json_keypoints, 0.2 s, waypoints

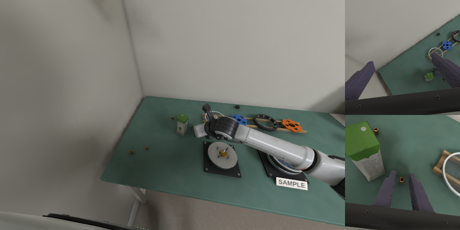R 566 -46 25, 57 30 -76, 47 -88 1, 30. L 586 184 602, 57 -31 -76, -48 -88 0, 128. Base. Camera 151 13 517, 71 11 -70, 16 -99 0
{"right": {"points": [496.9, -81.5, 117.0, 553.9, -23.8, 25.1, 577.3, -68.0, 25.5]}, "left": {"points": [517.6, 221.2, 693.1, 551.1, 118.8, 602.1, 621.7, 248.9, 602.1]}, "base": [0.0, 0.0, 0.000]}

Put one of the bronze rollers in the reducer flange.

{"right": {"points": [497.7, -83.1, 114.7, 559.1, -34.3, 22.8, 572.3, -59.0, 22.7]}, "left": {"points": [517.3, 220.6, 693.0, 550.7, 118.2, 602.1, 621.4, 248.3, 602.1]}}
